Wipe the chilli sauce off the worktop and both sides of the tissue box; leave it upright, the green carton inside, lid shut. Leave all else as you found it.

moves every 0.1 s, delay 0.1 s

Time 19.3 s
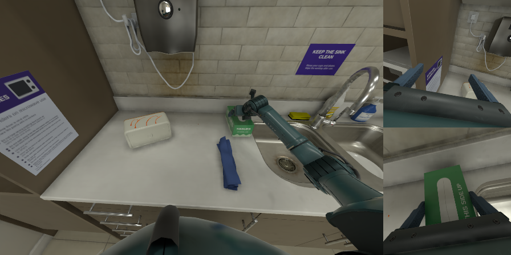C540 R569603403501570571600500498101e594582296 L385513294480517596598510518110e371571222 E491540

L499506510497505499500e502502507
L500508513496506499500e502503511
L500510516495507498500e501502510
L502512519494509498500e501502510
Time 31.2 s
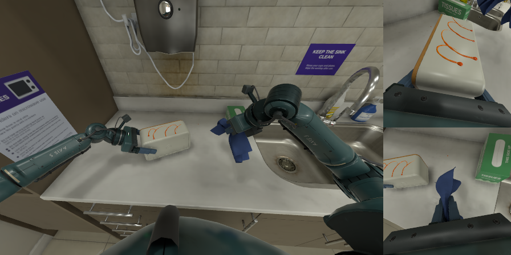C540 R530575339470581551586500551009e602577293 L461611347575558532539500408099e383571265 E491540

R453484501503486503500e475490526 L532500476
R448487501503486503500e470493525 L526501481
R446489500503485503500e465498523 L517502487
R446490500503485503500 L508502494
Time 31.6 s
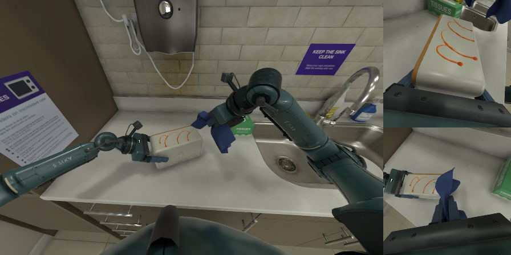C540 R511570340458578547576501565009e589574304 L471611340576557532539500408099e383571264 E491540

R446490500503485504500 L503501497
R446489500503486504500 L501501499499501500500
R446490500503486503500
R450493500503485503500
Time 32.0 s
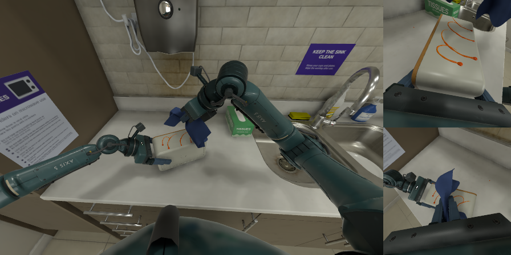C540 R488565340446574540560501580009e573572311 L472611339576557532539500408099e383571265 E491540

R455499499503486503500
R463511499502491503500
R470522500501496502500
R477532501
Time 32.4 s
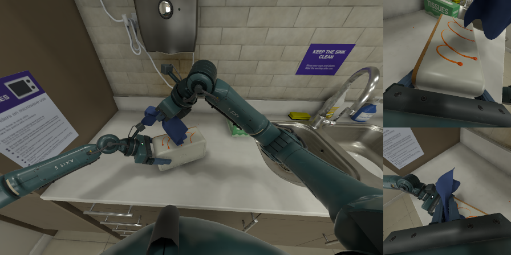C540 R470567340438571533547500588009e563574312 L473611339576557532538500408099e383571265 E491540

R481538501e491521490
R485540500
R487537500
R492532500
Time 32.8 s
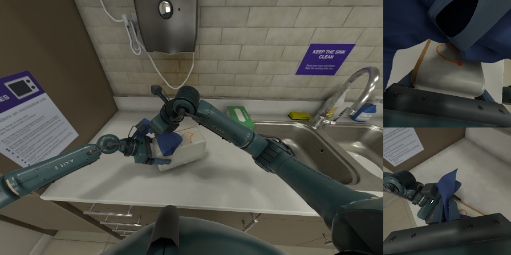C540 R462583340437571533546500589009e560582308 L473611339576557531538500408099e383571265 E491540

R496525499
R499514500
hold
hold
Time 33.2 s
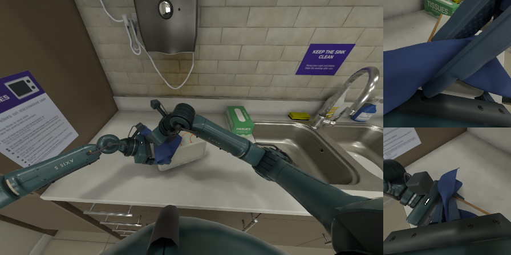C540 R460591340436570533546500589009e560585306 L472611339576557531538500408099e383571265 E491540

hold
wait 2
R500505500
R500506500
hold
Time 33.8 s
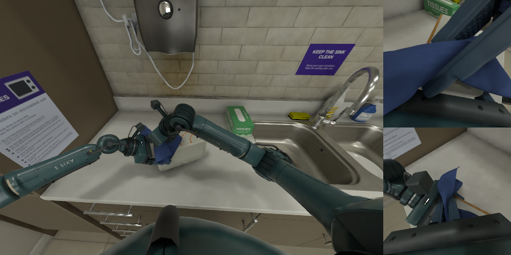C540 R460591340436570533546500589009e560585306 L472611339576557531538500408099e383571265 E491540

R503507504
R514507519
R523506532
R515503513
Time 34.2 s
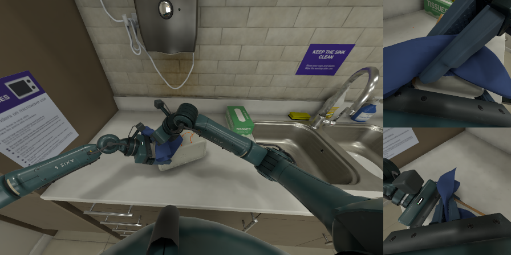C540 R466592348436570533546501589009e564584306 L473611339576557531538500408100e383571265 E491540

R500504485
R488505465
R486505464499499499500
R499506490
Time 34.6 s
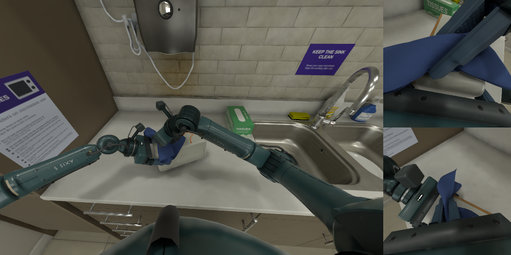C540 R462592337437570535547498588009e563586305 L472611339576557531538500408099e383571264 E491540

R516507521
R527506541
R527508540
R513508511
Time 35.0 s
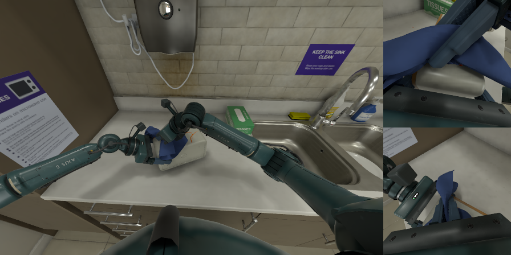C540 R469592348435569532545501589009e569584306 L473611340576557531538499407100e384572266 E491540

R495507477
R480507451
R478507450
R493507479
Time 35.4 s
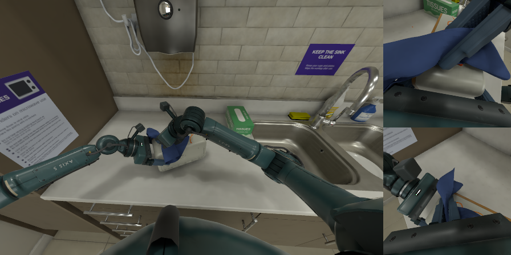C540 R465592335437570534547499588009e566587305 L472611339576557531538500407100e383571265 E491540

R512508514
R522508533
R526509541
R528508546
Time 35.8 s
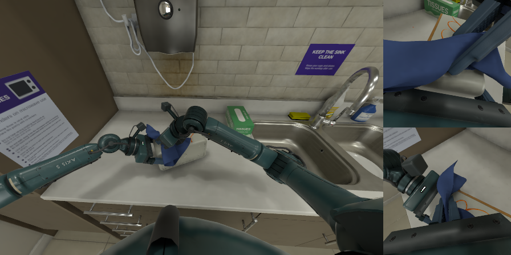C540 R472592346435569532545501589009e571585305 L473611340576557531538500408100e384572266 E491540

R523508536
R508508508
R494507480
R485506463
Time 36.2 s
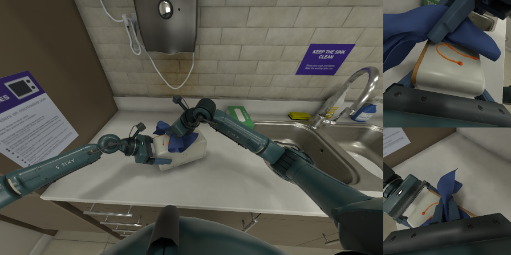C540 R474592347437569535547499588009e573584305 L472611339576557531538500407100e383571265 E491540

R480506456
R480506456
R482507461
R497507488
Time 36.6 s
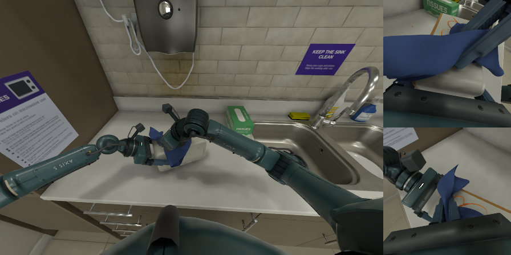C540 R468592333437569535547499588009e569587304 L472611338576557531538500407100e383571264 E491540

R512507517
R524508539
R529508548
R531508550
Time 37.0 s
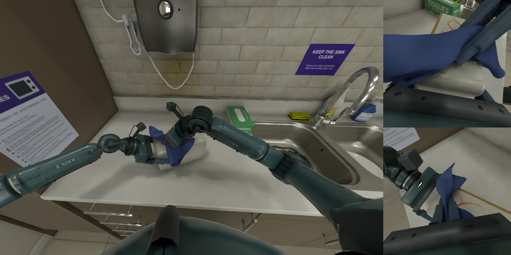C540 R476592346435569532545501589009e575584304 L473611340576557532539500408100e384571266 E491540

R528508545
R512507514
R493507478
R482507456
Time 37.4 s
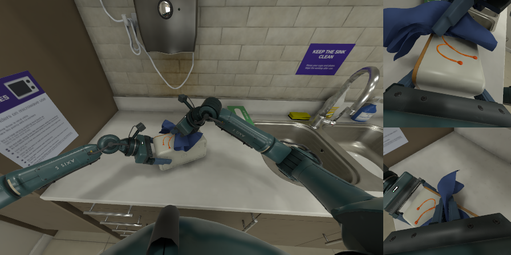C540 R480592350437569535547499588009e577583304 L472611339576557531538500407100e383571264 E491540

R476507448
R475507447
R477507453
R494507485
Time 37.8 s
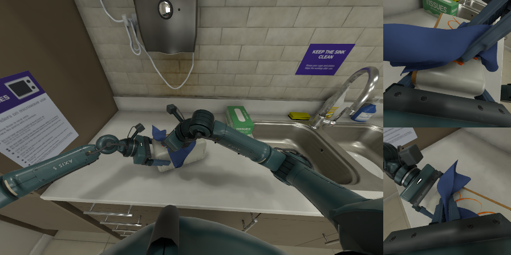C540 R472592332437570535547499588009e572587303 L472611338576558530537500407100e383571264 E491540

R515508523
R528508546
R533509556
R534509556
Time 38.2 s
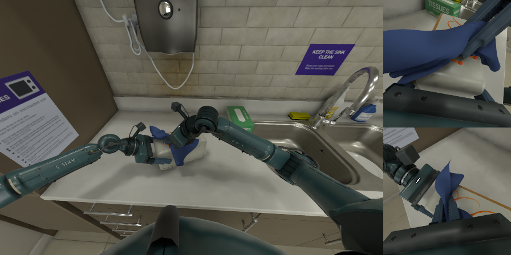C540 R481592347435569532545501589009e579584303 L473611340576557532539500408100e384571266 E491540

R532509552500502497500
R514507517
R493507478
R479506453
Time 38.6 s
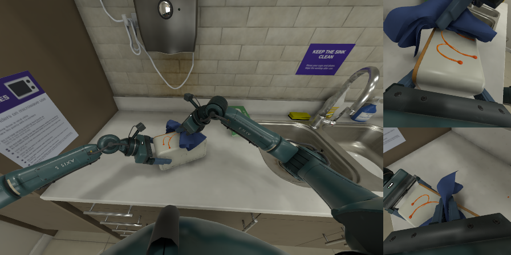C540 R485592352437570535547499588009e581582303 L472611339576557531538500407100e383571264 E491540

R474506445
R474506446
R477506452498499500500
R492507481
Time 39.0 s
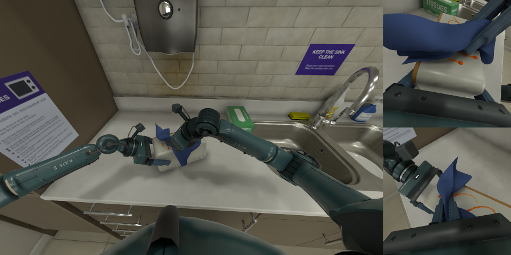C540 R475592331437569535548498588009e576586302 L472611338576557530537500407100e383571264 E491540

R509508513
R521508534
R527508545500501497500
R528508547
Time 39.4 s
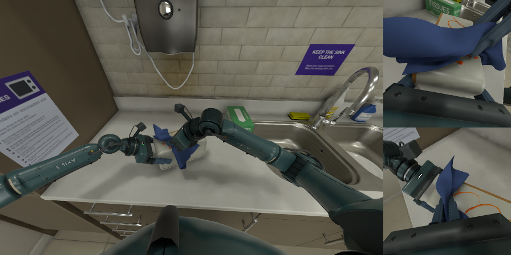C540 R482592343435569531545502590009e581584302 L473611340575557533540500408100e383571265 E491540

R526508544
R519508530
R510508515
hold
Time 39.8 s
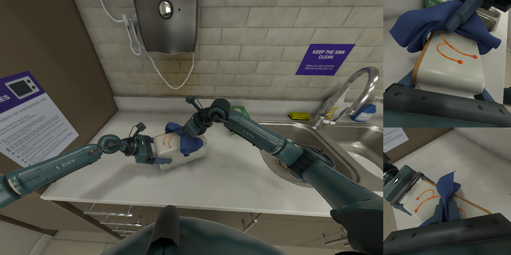C540 R487592352435569533546501589009e584581302 L473611340575557533540500408099e383571265 E491540

hold
hold
R505508506
R512508519
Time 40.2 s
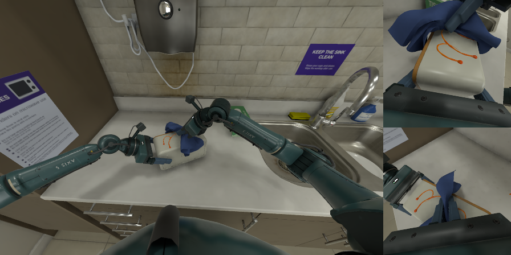C540 R487592352436569533546501589009e584581302 L473611340575557533540500408099e383571265 E491540

R518508528
R509507508
R492507474
R478506451
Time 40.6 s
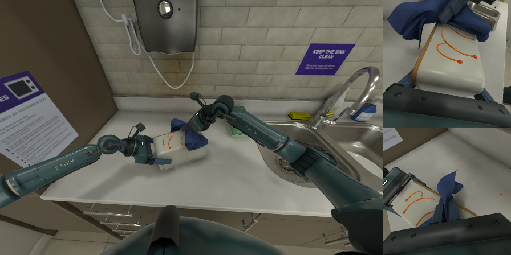C540 R490591354437569535548498588009e586581302 L472611339576557531538500408100e383571264 E491540

R474506446
R473506446
R477507453
R495507485
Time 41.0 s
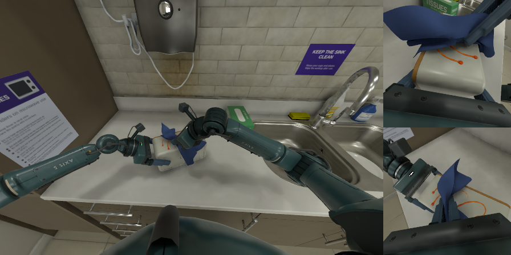C540 R481592334437570535547498588009e582585301 L472611338576558530537500407100e383571265 E491540

R514508522
R527508545
R534508556
R531507552
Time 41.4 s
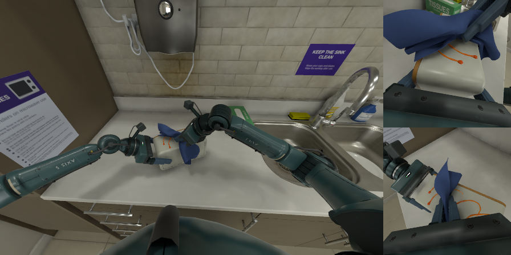C540 R490592350435569532545501589009e587581301 L472611340575557533540500408100e383571265 E491540

R527506544499500497500
R513506516
R495505481
R483506458
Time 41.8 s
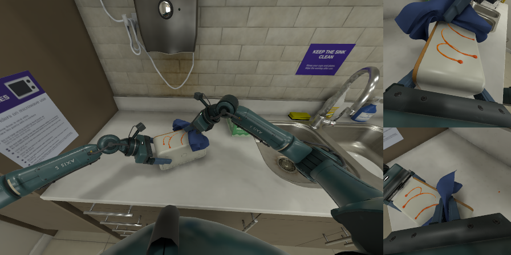C540 R493592352437570535547499588009e589579301 L472611339576557531538500407100e383571264 E491540

R477506450
R476506449498499500500
R478506454
R492506482
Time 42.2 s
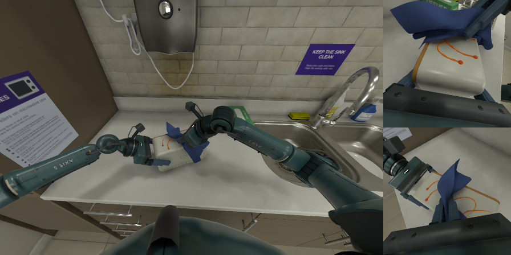C540 R486592335437570535547499588009e587584300 L472611338576558530537500407100e383571265 E491540

R508508513
R520508534
R526508542
R528507544
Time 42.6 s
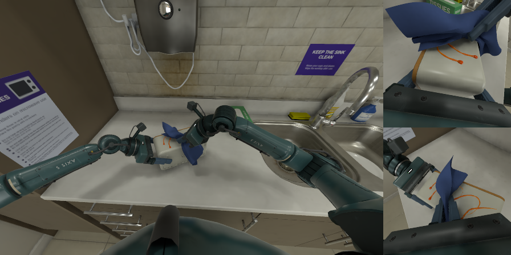C540 R491592345435569532545501589009e590581299 L473611340575557533540500408100e383571265 E491540

R524507540499501497500
R525507541
R522506536
R509506508
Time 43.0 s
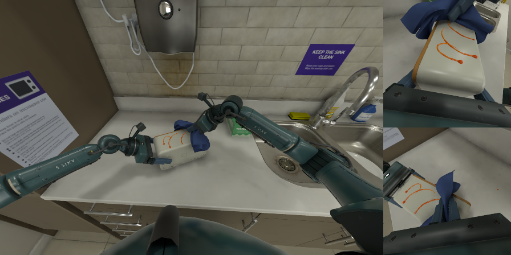C540 R500591360436569532545501589009e592578301 L473611340576557532540499408100e383571265 E491540

R493505477
R481505456
R476505450
R476506449
